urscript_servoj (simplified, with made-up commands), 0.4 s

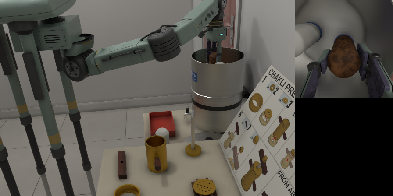R joints 26 104 -81 80 -77 101 -144, 776 152 285, 0 0 -100, -35 94 0, 49. Torso joints 601. Base. Camera 542 -1100 744, -6 89 -45, 100 2 -8
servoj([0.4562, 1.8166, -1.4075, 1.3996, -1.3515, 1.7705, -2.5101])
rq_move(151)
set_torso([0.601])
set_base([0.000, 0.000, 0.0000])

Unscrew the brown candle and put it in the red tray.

servoj([0.4529, 1.8656, -1.3730, 1.3696, -1.3238, 1.8013, -2.4752])
rq_move(170)
